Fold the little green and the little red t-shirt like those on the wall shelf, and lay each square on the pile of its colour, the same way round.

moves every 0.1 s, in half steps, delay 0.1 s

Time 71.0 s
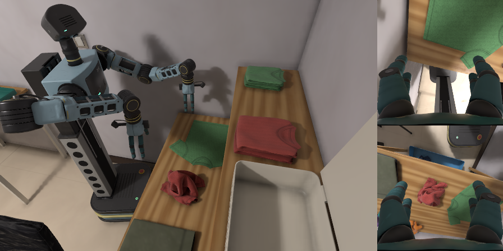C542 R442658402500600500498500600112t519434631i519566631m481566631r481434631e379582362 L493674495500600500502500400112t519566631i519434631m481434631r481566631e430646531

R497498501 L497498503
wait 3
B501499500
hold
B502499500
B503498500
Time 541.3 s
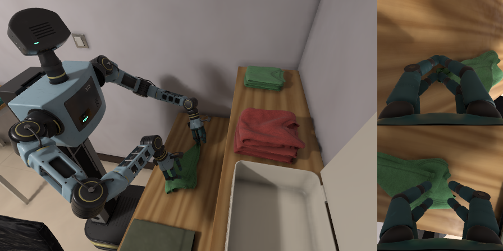C542 R477700393538593498496500400028t519478631i519522631m481522631r481478631e421634327 L508712454524581447469455416000t519503631i519494633m481488630r481502631e424658513

R537506501500508496500
R549510502500510496500
R556512501501510494500
R561514500499510493500
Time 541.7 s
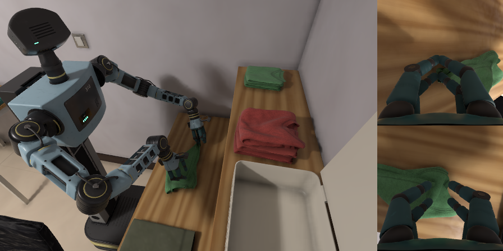C542 R485702393539592496491500400028t519478631i519522631m481522631r481477631e424635332 L508712454524581447469455416000t519503631i519494633m481488630r481502631e424658513

R563514501499510493500
R558516501499510493500
R552516501501510494500
R539518500501508494500
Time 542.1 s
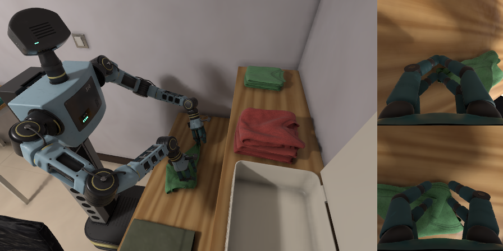C542 R495705393542591493485500401028t519478631i519522631m481522631r481477631e427636338 L508712454524581447469455416000t519503631i519494633m481488630r481502631e424658513

R529518499
R515520500
R507522499
R501528498
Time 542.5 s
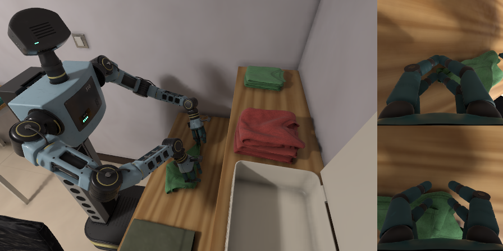C542 R500708394543590492483500402028t519478631i519522631m481522631r481477631e428637342 L508712454524581447469455416000t519503631i519494633m481488630r481502631e424658513

R499532497
R498534499
R498534499
R498532499
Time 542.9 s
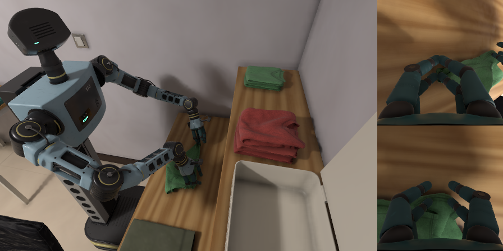C542 R500714393543590492483500402028t519478631i519522631m481522631r481477631e427640344 L508712454524581447469455416000t519503631i519494633m481488630r481502631e424658513

R498528499
R499522497
R498516499
R496510498
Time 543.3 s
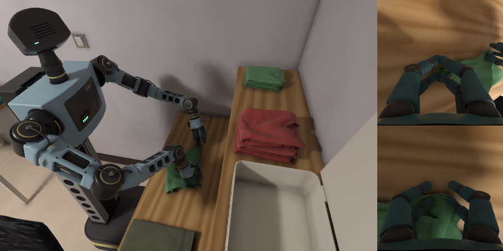C542 R500718393543590492483500402028t519478631i519522631m481522631r481477631e427641345 L508712454524581447469455416000t519503631i519494633m481488630r481502631e424658513

Rt500505500i500495500m500495500r500505500
R497506501
Rt500505500i500495500m500495500
R498506504t500505500i500495500m500495500r500505500
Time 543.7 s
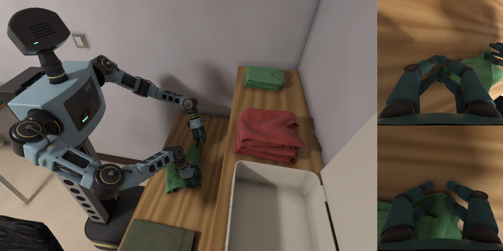C542 R500719394543590492483500401019t519483631i519518631m481519631r481480631e427642346 L508712454524581447469455416000t519503631i519494633m481488630r481502631e424658512

Rt500505500i500495500m500495500r500505500
R499504502t500505500i500495500m500495500r500505500
Rt500505500i500495500m500495500r500505500
R499506502t500505500i500495500m500495500r500505500
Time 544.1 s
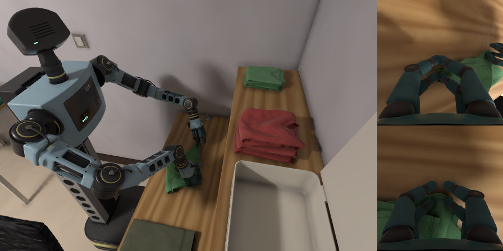C542 R500718394543590493483500401007t519489631i519512631m481515631r481484631e427642346 L508712454524581447469455416000t519503631i519494633m481488630r481502631e424658512

Rt500505500i500495500m500495500r500506500
Rt500505500i500495500m500501500r500506500
R498506499t500505500i500495500m500501500r500506500
R498506499t500505500i500495500r500507499
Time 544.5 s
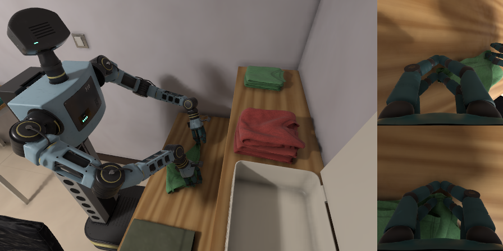C542 R500718395543590493483500401000t519494631i519508632m481515631r481487632e427642347 L508712455524581447469455416000t519503631i519494633m481488630r481502631e424658512

Rt500506500i500494500r500502499
R499506497i500493499
Rt500506497i500491496m500493498r500508497
Rt500514492i500478488m500480492r500522491
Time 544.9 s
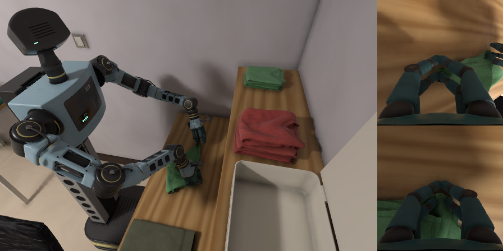C542 R500718395543590493483500401000t519496633i519508633m481515631r481489631e427642347 L508712454524581447469455416000t519503631i519494633m481488630r481502631e424658512

R499504497t500523485i500466476m500468482r500533480
R499496497t500528480i500460467m500463475r500536473
R497488497t500527481
R499476497i500460468r500535474
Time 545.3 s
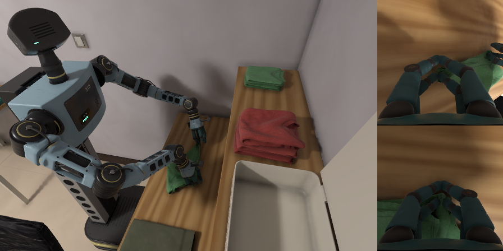C542 R500718395543590493483500401000t519498631i519507633m481511630r481494630e427641347 L508713454524581447469454416000t519503631i519494633m481488630r481502631e424658512

R499466497t500526482
R498464499
R498468499
R498480499
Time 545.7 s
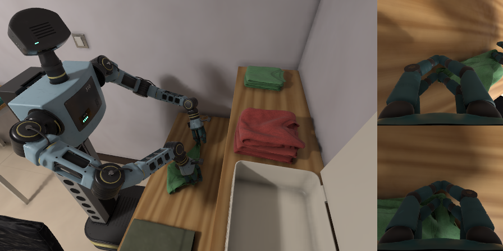C542 R500713395543590492483500401000t519498631i519507633m481511630r481494630e428639345 L508712454524581447469455416000t519503631i519494633m481488630r481502631e424658513

hold
hold
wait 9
R498494499 L499494497
R499486497 L501486498501500498500
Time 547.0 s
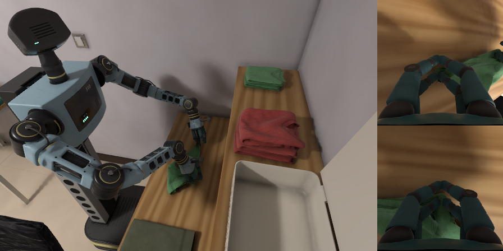C542 R500712395543590492483500402000t519498631i519507633m481511630r481494630e428639344 L508712454524581447469455416000t519503631i519494633m481488630r481502631e424658513

R500476496501500498500 L504476495500498496500
R501466494500500496500 L507464494501498492500
R503456493501500494500 L509454493502498490500
R504448491501500494500 L510446491502496490500
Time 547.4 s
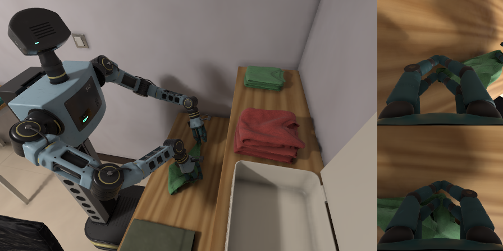C542 R501708394545589493483500402000t519498631i519507633m481511630r481494630e428637342 L509708454527581448469456416000t519503631i519494633m481488630r481502631e424658514

R504442491502500494500 L514438489501496487500
R504438491502500494500 L514434489501496487500e511486509
R505436489501500492500 L514432489501496487500
R505436489501500492500 L514434489503496488500
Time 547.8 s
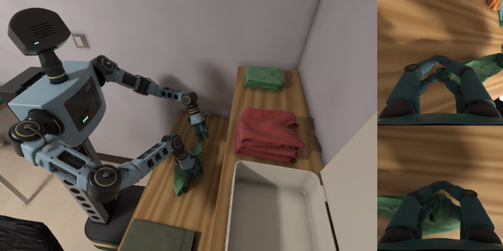C542 R502698393548588493483502402000t519498631i519507633m481511630r481494630e428633338 L512698452533579449468459415000t519503631i519494633m481488630r481502631e425656516

R506436487501500492500 L513434486504496486500
R506436487501498492500 L513434486504496486500
R506432485501498492500 L513430484504496486500
R506428485502498490500 L516426483504496486500
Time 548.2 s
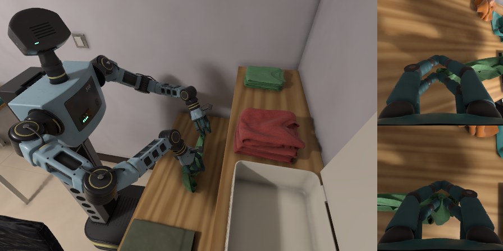C542 R503687391552585495483504401000t519498631i519507633m481511630r481494630e427629334 L515687450540578452467463413000t519503631i519494633m481488630r481502631e427654516

R508424482502500490500 L515422480504496486500
R508422482503500488500 L515420480504496486500
R511418481503500488500 L515418480505494485500
R508418482503498488500 L513418480505494485500
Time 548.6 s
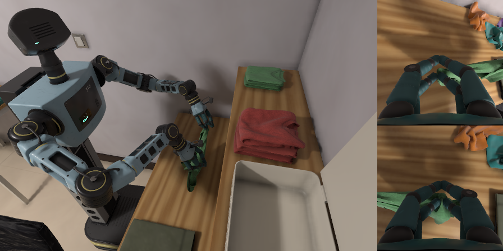C542 R505675388557582496484506401000t519498631i519507633m481511630r481494630e426624329 L518675447547575455467468411000t519503631i519494633m481488630r481502631e431652514

R508418482503498488500 L513418480503494484500
R506422481503498488500 L511418479502496486500
R505424483503500488500 L508422482504496486500e527478488
R505426485500500489500 L505424483504496486500e526476490
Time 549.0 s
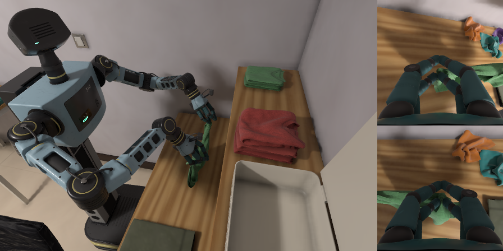C542 R507661385563578498486509401000t519498631i519507633m481510630r481493630e425620326 L521661444555572458467472410000t519503631i519494633m481488630r481502631e435649512

R504428486500500491500 L505428485504496486500
R501428487500500491500 L502428486501496487500
R499426487500500491500 L502426486501498487500
R500424485498500488500e496464489 L500424485501498487500
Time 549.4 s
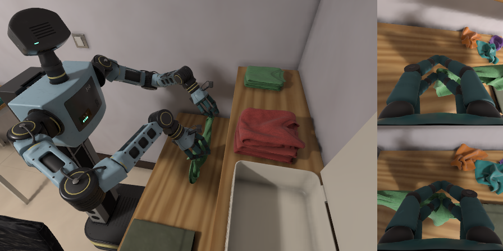C542 R508649383567574498486510401000t519498631i519507633m481510630r481493630e424615323 L522649442561568460467476409000t519503631i519494633m481488630r481502631e439645510

R499424487498500488500e497464492 L499424487501496487500
R498426488498500488500e495470491 L499426487501496487500
R497430488498502490500 L498428488501496487500
R497434488498502490500 L498434488500498489500
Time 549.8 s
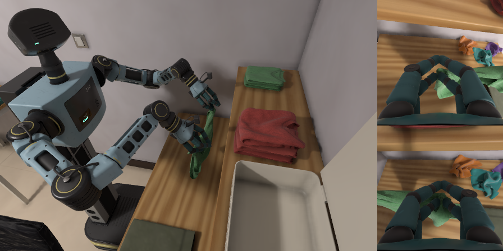C542 R508636381572570498487510401000t519498631i519507633m481510630r481493630e423610322 L522636439567564462467479408000t519503631i519494633m481488630r481502631e443642508

R498442488499500493500 L498440490500498491500
R498450490499500493500 L499450493501498492500
R498462495 L499462493501498494500
R497472497500500496500 L498472495
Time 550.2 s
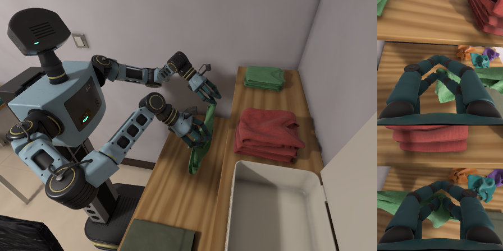C542 R508627379575567497487510401000t519498631i519507633m481510630r481493630e422607321 L523627438570561463467481407000t519503631i519494633m481488630r481502631e445639505

hold
R498492499 L497492501501500498500
hold
L497498501
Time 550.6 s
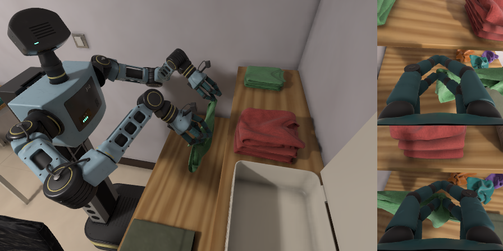C542 R508624379575566497487510401000t519498631i519507633m481510630r481493630e422606321 L523624437571560464468482407000t519503631i519494633m481488630r481502631e446638505

hold
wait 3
L496498498
hold
hold
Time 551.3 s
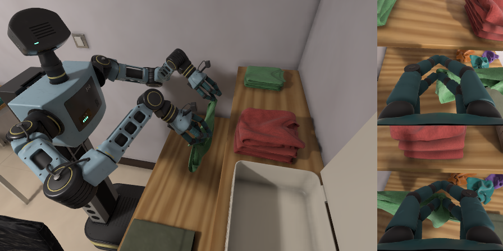C542 R508624379575566497487510401000t519498631i519507633m481510630r481493630e422606321 L523624437571560464468482407000t519503631i519494633m481488630r481502631e446638505

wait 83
R496506498 L498506499
R496516500499500502500 L496516500499500502500
R496530500500500504500 L496530500
R495544502499500506500 L495544502500500504500
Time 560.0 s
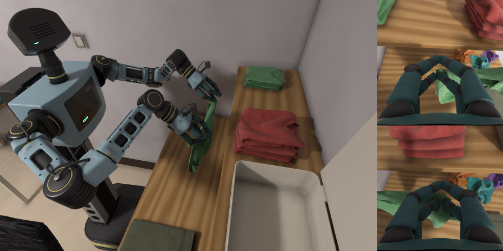C542 R508626379575566497487510401000t519498631i519507633m481510630r481493630e422607321 L522626437571560463468482407000t519503631i519494633m481488630r481502631e445639505

R495558502500500509500 L495558502501502507500e484518511
R495568502500500509500 L495568502501502507500e484520513
R495576502500500511500 L493576501500502509500
R492578503500500511500 L491578500500502509500
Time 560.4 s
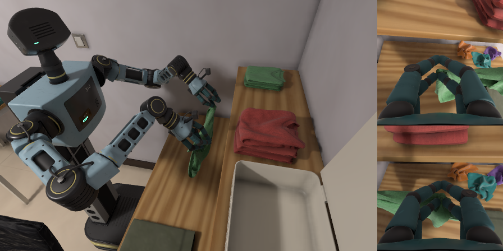C542 R508636379572569497487509401000t519498631i519507633m481510630r481493630e422611321 L522636437569563463468481407000t519503631i519494633m481488630r481502631e442643507

R490576502500502511500 L490576502502502510500
R490574502500502511500 L490574502502502510500
R488570503500500511500 L488570503
R485566504500500509500 L485566504501500507500
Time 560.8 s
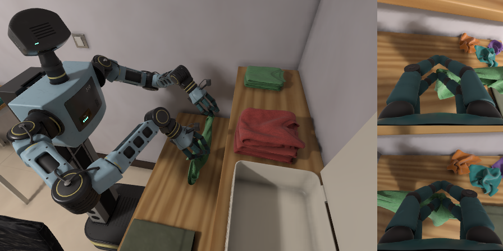C542 R507649379567574496485508401000t519498631i519507633m481510630r481493630e423616322 L521649437565567463468480408000t519503631i519494633m481488630r481502631e439647509

R478564506499500508500 L480564506502500510500
R473564506499500508500 L475564507502502510500
R471564507498500510500 L469564506502502510500e478514516
R468564508500500511500 L466564507502502510500
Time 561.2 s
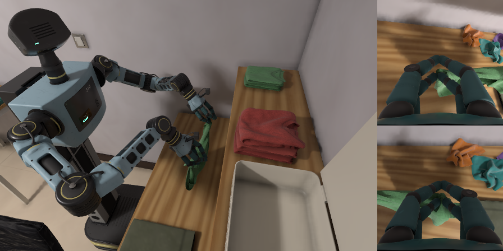C542 R504660380563577496485507401000t519498631i519507633m481510630r481493630e422620322 L518660438561570463468479408000t519503631i519494633m481488630r481502631e435651511

R465562511500502509500 L464562508502502510500
R460560511499502508500 L463562510502502510500
R461558509499500508500 L460560511502502510500
R459556508498500510500 L460556511500502509500
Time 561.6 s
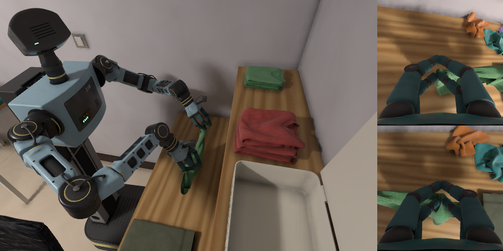C542 R498671382559580495484505401000t519498631i519507633m481510630r481493630e421624322 L512671440557574463468479408000t519503631i519494633m481488630r481502631e430653514

R458554510498500510500 L458552510500502509500
R456552511498500510500 L457552510502502510500
R451548512498500510500 L453550512502502510500
R448548514498500510500 L449548513502502510500
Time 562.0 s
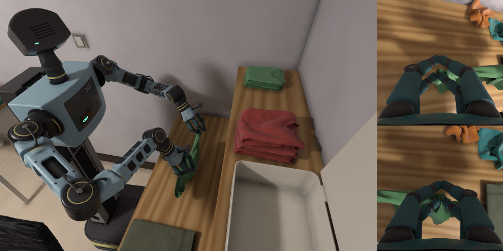C542 R491681384555583494484503401000t519498631i519507633m481510630r481493630e420627322 L505680441552577463468478408000t519503631i519494633m481488630r481502631e425655517

R445546516497500507500 L446546514500500509500
R445544516497500507500 L444544513500500509500e469500526
R446544514497500507500 L447544512500502509500
R451542512499500508500 L451542512502502510500
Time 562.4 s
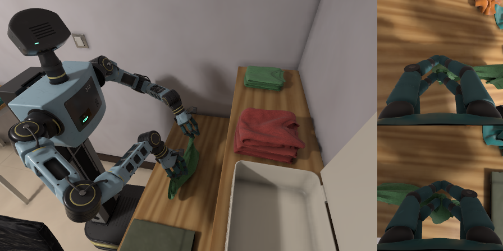C542 R482689386551586492484501401000t519498631i519507633m481511630r481494630e419631323 L496688444549579463469476408000t519503631i519494633m481488630r481502631e419656521

R458542510499500508500 L458540510502502510500
R466540507499500508500 L466538509
R473538506499498506500 L473536506501502507500
R481536505499498506500 L481534505501502507500
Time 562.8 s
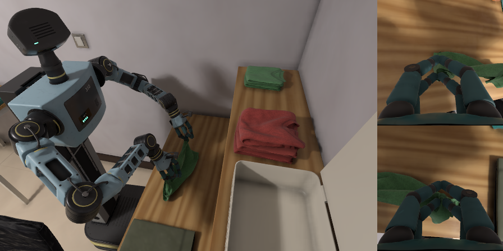C542 R476696388547588492484499401000t519498631i519507633m481511630r481494630e419634324 L490695445544582464470476408000t519503631i519494633m481488630r481502631e415656524

R483534504502498505500 L485534504503500508500
R488534503502498505500 L488532502503500508500
R490534502 L491528500
R493532501501498503500e500506504 L493524501500502504500
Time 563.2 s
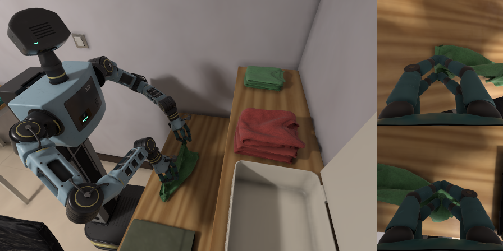C542 R473702388544589493485499401000t519498631i519507633m481511630r481494630e418636325 L487701446540584464470475408000t519503631i519494633m481488630r481502631e414657523

R497532501 L496522500
R503534499 L498520499
R510534498 L503520499
R512536497 L505518498
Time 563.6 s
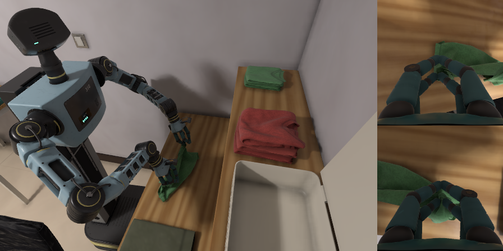C542 R473708389543590493486500401000t519498631i519507633m481511630r481494630e418638326 L487705446539585464470475408000t519503631i519494633m481488630r481502631e414658522

R517532496 L508516497
R518530495 L508514497
R513524495 L505510498
R511516496 L504506500
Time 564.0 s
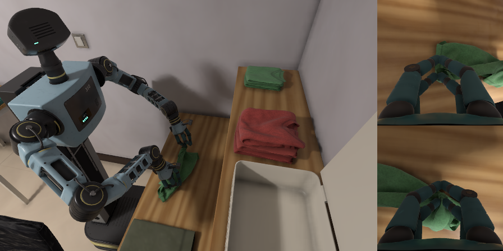C542 R476714388543590493486500401000t519498631i519507633m481511630r481494630e419640328 L489708446539585464470475408000t519503631i519494633m481488630r481502631e414659521

R505508498
L500500500
hold
hold
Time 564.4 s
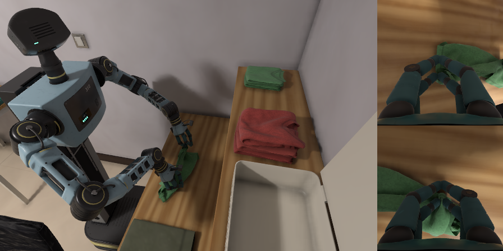C542 R478715388543590493486500401000t519498631i519507633m481511630r481494630e419640328 L489709446539585464470475408000t519503631i519494633m481488630r481502631e415659521

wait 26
Rt500522485i500464472m500468479r500532477
Rt500506493i500482487m500484491r500515490
Rt500487499i500507497m500504499r500492499
Rt500482500i500517499m500512501r500484501
Rt500483502m500514502r500482502
hold
